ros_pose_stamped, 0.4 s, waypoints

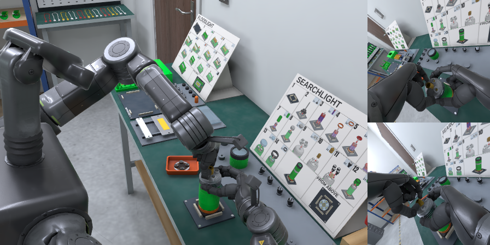R 465 -44 912, -41 88 -25, 91 42 0, 50, tips 16 15 124, 25 82 125, 7 80 125, -10 43 56, -22 41 51. L 463 -34 936, 0 0 -100, -77 -64 0, 10, tips 17 -29 106, 18 -65 108, 7 -43 74, -10 -40 66, -22 -39 59. Base. Camera 33 -611 1533, 44 72 -53, 85 -52 0
right_pose: {position: {x: 0.4649, y: -0.0442, z: 0.9123}, orientation: {x: -0.425, y: -0.668, z: -0.328, w: 0.515}}
right_gripper: {position: 0.0505}
right_thumb: {thumb_x: 0.0162, thumb_y: 0.0152, thumb_z: 0.1243}
right_index: {index_x: 0.0249, index_y: 0.0815, index_z: 0.1255}
right_middle: {middle_x: 0.0066, middle_y: 0.0799, middle_z: 0.1254}
right_ring: {ring_x: -0.0099, ring_y: 0.0433, ring_z: 0.0557}
right_little: {little_x: -0.0216, little_y: 0.0415, little_z: 0.0510}
left_pose: {position: {x: 0.4632, y: -0.0337, z: 0.9365}, orientation: {x: 0.905, y: -0.425, z: 0.002, w: 0.000}}
left_gripper: {position: 0.0098}
left_thumb: {thumb_x: 0.0174, thumb_y: -0.0292, thumb_z: 0.1063}
left_index: {index_x: 0.0181, index_y: -0.0646, index_z: 0.1077}
left_middle: {middle_x: 0.0066, middle_y: -0.0434, middle_z: 0.0745}
left_ring: {ring_x: -0.0099, ring_y: -0.0400, ring_z: 0.0663}
left_little: {little_x: -0.0216, little_y: -0.0393, little_z: 0.0593}
base: {forward: 0.0000, left: 0.0000, turn_left: 0.000}

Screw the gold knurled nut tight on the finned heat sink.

right_pose: {position: {x: 0.4663, y: -0.0451, z: 0.9058}, orientation: {x: -0.430, y: -0.668, z: -0.327, w: 0.512}}
right_gripper: {position: 0.0356}
right_thumb: {thumb_x: 0.0133, thumb_y: 0.0649, thumb_z: 0.1036}
right_index: {index_x: 0.0218, index_y: 0.0538, index_z: 0.1197}
right_middle: {middle_x: 0.0062, middle_y: 0.0566, middle_z: 0.1182}
right_ring: {ring_x: -0.0101, ring_y: 0.0436, ring_z: 0.0554}
right_little: {little_x: -0.0211, little_y: 0.0415, little_z: 0.0511}
left_pose: {position: {x: 0.4616, y: -0.0351, z: 0.9351}, orientation: {x: 1.000, y: -0.001, z: 0.001, w: 0.000}}
left_gripper: {position: 0.0044}
left_thumb: {thumb_x: 0.0174, thumb_y: -0.0342, thumb_z: 0.1063}
left_index: {index_x: 0.0181, index_y: -0.0596, index_z: 0.1077}
left_middle: {middle_x: 0.0066, middle_y: -0.0434, middle_z: 0.0746}
left_ring: {ring_x: -0.0100, ring_y: -0.0399, ring_z: 0.0663}
left_little: {little_x: -0.0214, little_y: -0.0394, little_z: 0.0587}
base: {forward: -0.0002, left: -0.0002, turn_left: 0.000}
